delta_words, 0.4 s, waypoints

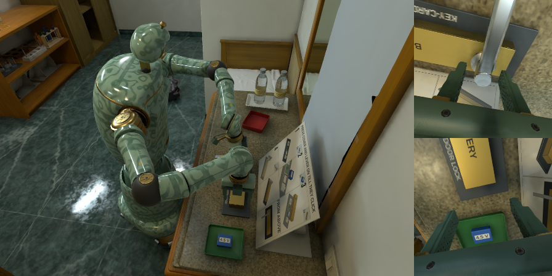R 82 817 532, 0 100 -1, 99 0 -16, 76. L 119 853 758, 24 97 -4, 17 0 99, 48. Base. Camera 930, -2 69 72, 100 3 0

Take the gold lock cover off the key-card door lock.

R right 0 tipaway 0 L down 15 tipaway 0 B500500500
